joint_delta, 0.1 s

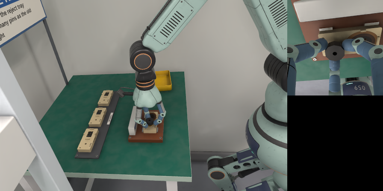R joints -9 13 113 -2 43 138, 409 71 851, 0 0 -100, -60 -80 0, 25, tips 0 -22 146, 17 11 146, -18 9 146. Torso joints 156. Base. Camera 309 647 1376, 15 -80 -58, -99 -11 -10

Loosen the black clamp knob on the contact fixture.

R500499501500498199483t500515493i483489489m518490489
